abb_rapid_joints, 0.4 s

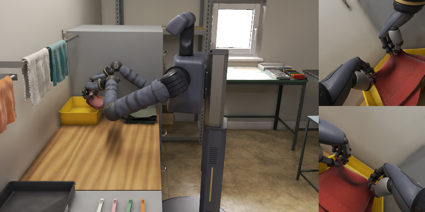R joints 39 25 -9 90 40 -73 -3, 679 -249 155, 23 17 -96, 93 27 27, 4, tips 16 42 122, 21 60 125, 4 62 126, -12 56 122, -27 57 110. L joints 61 2 -68 84 2 -69 62, 649 -128 155, 45 -13 -89, -86 21 -46, 3, tips 18 -43 122, 22 -61 126, 3 -61 126, -13 -54 122, -27 -55 109. Torso joints 671. Base. Camera -141 1534 731, 20 -92 -33, -98 -21 1
T_ROB_R: MoveAbsJ [39.2,24.7,-9.0,90.5,40.3,-73.0,-3.2], vmax, fine, tool0;
T_ROB_R: g_MoveTo 4.2;
T_ROB_R: Set_thumb [15.5,42.1,122.1];
T_ROB_R: Set_index [20.5,60.1,125.4];
T_ROB_R: Set_middle [4.3,62.4,125.8];
T_ROB_R: Set_ring [-12.5,56.1,122.2];
T_ROB_R: Set_little [-27.0,56.9,109.6];
T_ROB_L: MoveAbsJ [60.5,1.7,-68.5,83.9,2.3,-68.7,62.0], vmax, fine, tool0;
T_ROB_L: g_MoveTo 3.2;
T_ROB_L: Set_thumb [18.5,-42.7,122.2];
T_ROB_L: Set_index [21.7,-61.2,126.0];
T_ROB_L: Set_middle [3.3,-60.5,125.9];
T_ROB_L: Set_ring [-12.5,-53.8,122.2];
T_ROB_L: Set_little [-27.3,-55.1,109.4];
Set_torso [670.5];
Set_base [0.0,0.0,0.0];

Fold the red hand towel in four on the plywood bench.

T_ROB_R: MoveAbsJ [39.4,24.6,-9.1,89.9,40.2,-72.8,-3.3], vmax, fine, tool0;
T_ROB_R: g_MoveTo 0.0;
T_ROB_R: Set_thumb [18.4,63.1,112.2];
T_ROB_R: Set_index [19.9,44.4,119.4];
T_ROB_R: Set_middle [4.2,53.8,122.1];
T_ROB_R: Set_ring [-12.2,54.7,121.7];
T_ROB_R: Set_little [-27.1,56.8,109.6];
T_ROB_L: MoveAbsJ [60.6,1.7,-68.4,83.5,2.4,-68.3,62.0], vmax, fine, tool0;
T_ROB_L: g_MoveTo 0.0;
T_ROB_L: Set_thumb [18.4,-63.2,112.5];
T_ROB_L: Set_index [20.3,-43.3,118.9];
T_ROB_L: Set_middle [4.6,-52.4,122.2];
T_ROB_L: Set_ring [-12.5,-54.2,122.0];
T_ROB_L: Set_little [-27.3,-55.0,109.4];
Set_base [15.3,0.0,-0.2];
